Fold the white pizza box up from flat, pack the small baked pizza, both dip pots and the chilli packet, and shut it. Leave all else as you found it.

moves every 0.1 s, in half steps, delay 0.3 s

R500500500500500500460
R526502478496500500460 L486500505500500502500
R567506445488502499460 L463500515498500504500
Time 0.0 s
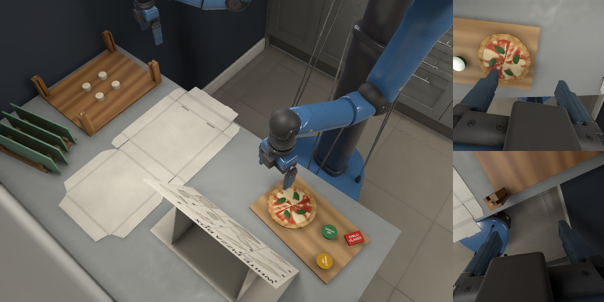C556 R424735542500600500441500581094e503688533 L528739393500600500441500581094e596700430

R593508423482502499460 L450502520496500506500
R599508418480502498460 L446502520496500506500
R599508418482502499460 L446500520496500506500
R599508418482502499460 L444500519495500508500
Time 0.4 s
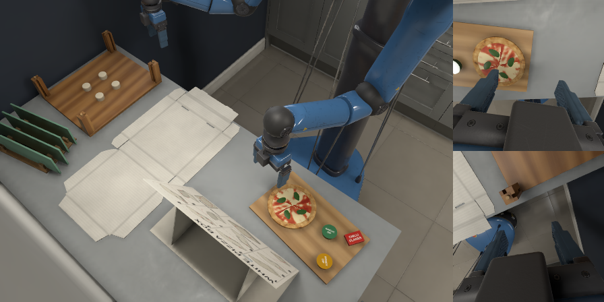C556 R433736535500600494442505581066e509692531 L523739395498600499441500581094e594699430

R599508418480502498462 L444502521495500508500
R599510420480502496500 L446502522498500506500
R599508418480502496500 L446502522498500506500
R597508418480502498500 L446502520496500506500
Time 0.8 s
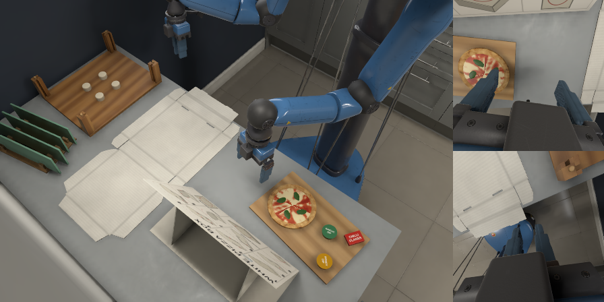C556 R455738516500598481443516581016e529700528 L511739399494600495441500581094e588698429

R597508418480502498500 L446500520496500506500
R599508418480502498500 L446500522495500508500
R584506431482500499500 L454500518
R562502451486500499500 L467500513498502504500
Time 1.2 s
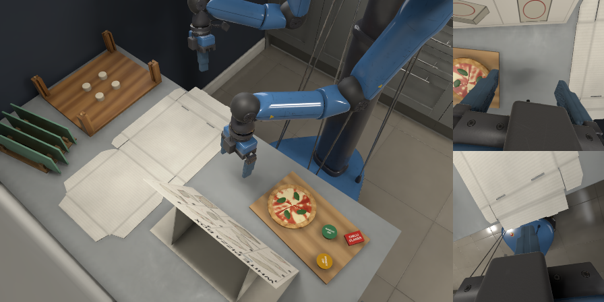C556 R476740499501595467445528579000e550702527 L498740404490599492441501581094e581695430

R537500471 L479500508
R513502487496500498500 L492500503500500502500
hold
R500500500
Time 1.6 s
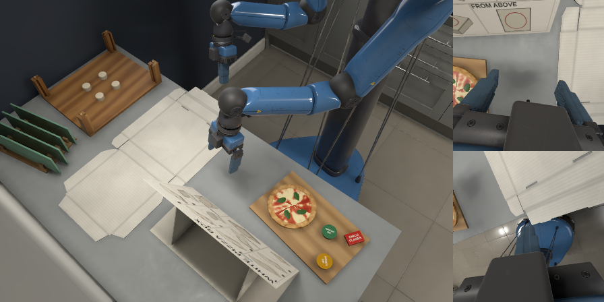C556 R492741485501591458445536576000e567701531 L490740407487599490442500581094e575693431

hold
B500498501
B499492503
B499485506
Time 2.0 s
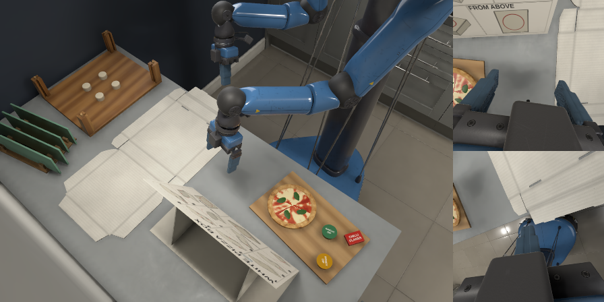C556 R493741485502590457446537575000e568701532 L489740407486599490441500581094e574692431

B498477509
B498470512
L496498506 B497464515
B497459517
